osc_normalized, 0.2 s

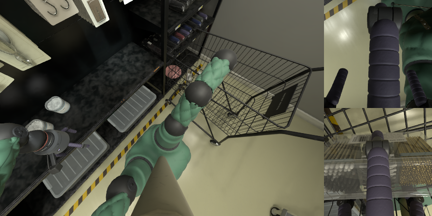R 38 -714 574, 1 -3 -100, -97 -25 0, 65. L 325 186 932, 0 0 -100, 0 -100 0, 102. Camera 7 -46 1456, 23 -28 -93, -77 -64 0

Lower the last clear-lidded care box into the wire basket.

[0.001, 0.001, -0.109, 0.000, 0.000, 0.000, -0.09, 0.000, 0.000, 0.000, 0.000, 0.000, 0.000, -1.00]
